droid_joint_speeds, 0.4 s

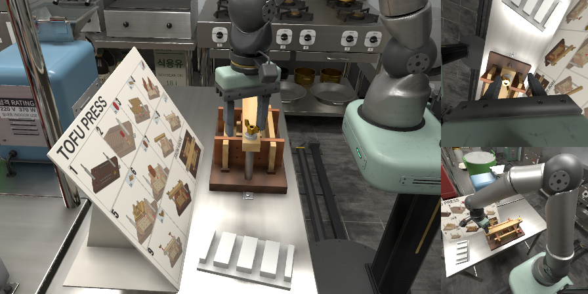R joints -1 21 38 111 -17 53 112, 424 242 165, 0 -1 -100, 91 42 0, 56. Torso joints 534. Camera 443 861 522, 4 -83 -55, -100 -5 1

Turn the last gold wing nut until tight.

[0.00, 0.17, 0.01, -0.21, -0.10, 0.09, -0.30, 0.49, 0.000]
